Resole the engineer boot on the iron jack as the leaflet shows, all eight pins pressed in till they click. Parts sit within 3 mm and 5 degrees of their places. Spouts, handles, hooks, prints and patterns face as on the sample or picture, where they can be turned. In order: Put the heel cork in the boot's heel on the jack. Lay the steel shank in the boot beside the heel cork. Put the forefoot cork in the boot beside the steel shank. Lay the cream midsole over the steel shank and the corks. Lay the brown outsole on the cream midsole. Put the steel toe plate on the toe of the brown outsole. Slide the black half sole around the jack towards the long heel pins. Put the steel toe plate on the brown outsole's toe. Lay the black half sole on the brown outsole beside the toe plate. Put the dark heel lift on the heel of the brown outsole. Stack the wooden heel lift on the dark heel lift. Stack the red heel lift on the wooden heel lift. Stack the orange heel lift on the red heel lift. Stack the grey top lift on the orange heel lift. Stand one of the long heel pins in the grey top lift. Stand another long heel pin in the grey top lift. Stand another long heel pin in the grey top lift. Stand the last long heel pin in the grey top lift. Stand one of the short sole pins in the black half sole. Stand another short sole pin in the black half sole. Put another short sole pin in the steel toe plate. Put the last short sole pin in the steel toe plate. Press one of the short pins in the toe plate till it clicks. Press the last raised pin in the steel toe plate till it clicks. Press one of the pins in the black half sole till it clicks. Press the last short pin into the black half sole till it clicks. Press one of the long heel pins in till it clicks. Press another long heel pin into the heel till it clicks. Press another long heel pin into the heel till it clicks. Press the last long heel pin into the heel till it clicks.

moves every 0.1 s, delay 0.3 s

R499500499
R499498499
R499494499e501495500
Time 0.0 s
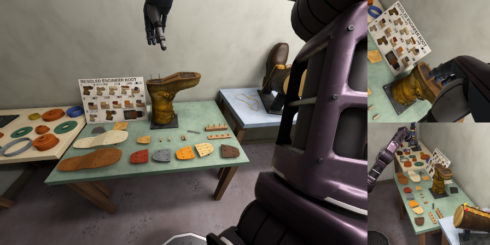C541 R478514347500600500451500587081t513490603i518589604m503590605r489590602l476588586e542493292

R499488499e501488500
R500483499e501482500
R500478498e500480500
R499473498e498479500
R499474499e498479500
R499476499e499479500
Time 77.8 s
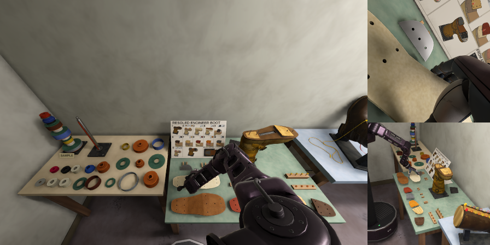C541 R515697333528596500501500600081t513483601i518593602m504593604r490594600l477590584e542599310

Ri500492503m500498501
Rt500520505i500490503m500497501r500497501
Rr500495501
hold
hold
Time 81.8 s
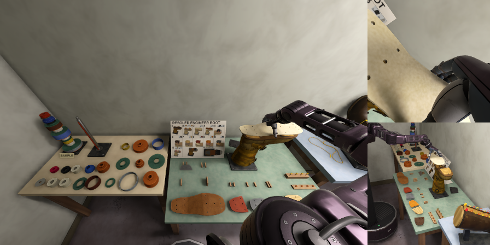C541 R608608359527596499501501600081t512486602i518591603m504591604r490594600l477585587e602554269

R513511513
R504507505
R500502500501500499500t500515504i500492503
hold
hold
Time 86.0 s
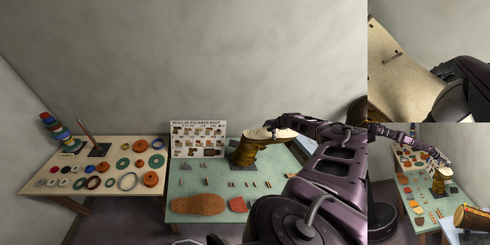C541 R622628371526596500500500600081t513485602i518592603m504591604r490594600l477585587e593558289

Rt498496497i500506496m500507496r500505497l500509494
Rt500498499i500503498m500503499r500502499
Rt501500500m500501500
Rt501501500l500502498
Ri500499500
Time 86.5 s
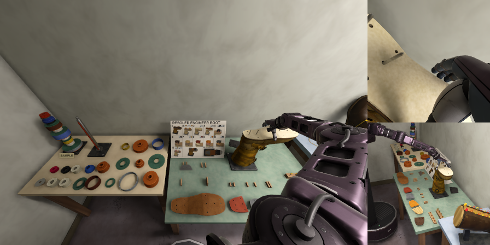C541 R622628371526597500500500600081t512480598i518597600m503597601r490599597l477590584e593558289

R498497499t500501500
R499490499499500500500l499502498
R499480498
R499471498
R498466498
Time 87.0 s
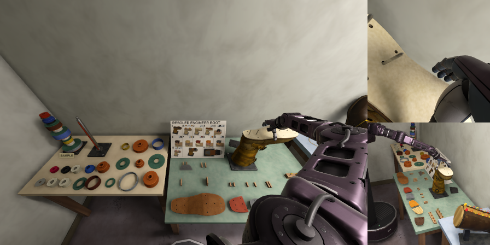C541 R622628371526597500500500600081t513481598i518598599m503598601r490599597l477594582e593558289

R498470499
R499479499
R498489500
hold
hold
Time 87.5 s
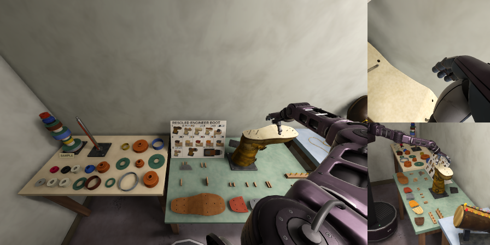C541 R622614371526597499500501600081t513481599i518598599m503598601r490599597l477594582e595556285

hold
R497499500500501500500
R489498503501502503500
R474497508501503508500
R458496512501504514500
R443495515501505520500
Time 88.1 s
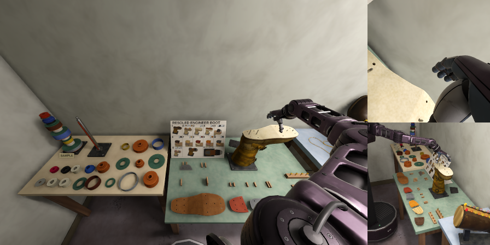C541 R622612371526597499501501600081t513481599i518598599m503598601r490599597l477594582e596556284

R433495514500507524500
R426496511497508527500
R424498506495508528500
R429499501493508526500
R438499496492507524500
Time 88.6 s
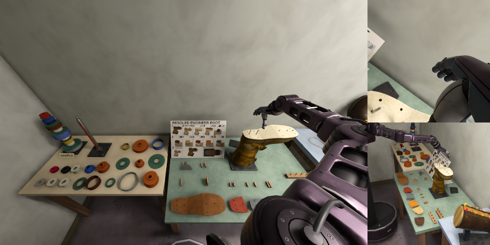C541 R599610377499600500509500600081t513481599i518598599m503598601r490599597l477594582e594556288

R451499494492506520500e495503507
R466499495494505514500e496502505
R481499496496503507500e497501503
R492499498499501503500e499501502
Re499501501
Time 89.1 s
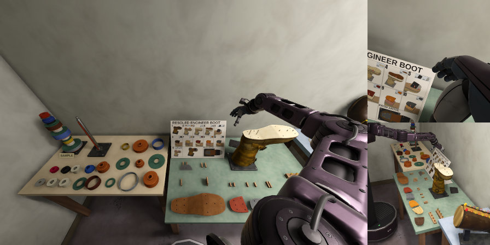C541 R564609378456589491519518596081t513481599i518598599m503598601r490599597l477594582e591556293

Re499500501
Re499500501
hold
hold
hold
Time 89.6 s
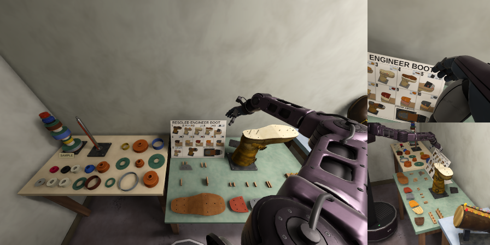C541 R559609377449586490520523595081t513481599i518598599m503598601r490599597l477594582e590556293

R499500498
R498503497499500499500
R496509494497499498500
R493516491495499497500
R491523488494499496500
R490528484492499495500
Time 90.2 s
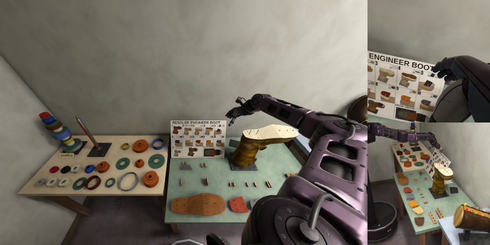C541 R559610377450586489520524595081t513481599i518598599m503598601r490599597l477594582e590556293

R490533480491499494500
R490538475490499494500
R490542470489499493500e496510502
R490544466488499493500
R492545462488499493500
